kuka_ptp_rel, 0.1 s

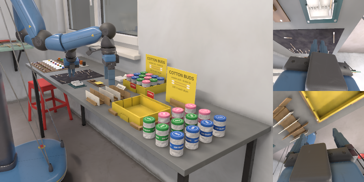R joints 26 16 89 0 -105 -26, 483 -416 162, 0 0 -100, 0 -100 0, 94. L joints -28 -9 94 -21 -99 -58, 329 171 46, -4 41 -91, -100 -9 0, 13. Torso joints 736. Base. Camera 275 -1599 511, 26 91 -32, 96 -28 -1

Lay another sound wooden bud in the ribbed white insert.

R: PTP_REL {A1 -0.02, A2 -0.04, A3 0.09, A4 -0.01, A5 -0.03, A6 0.01}
L: PTP_REL {A1 4.07, A2 -2.33, A3 2.07, A4 -1.10, A5 2.96, A6 -6.46}
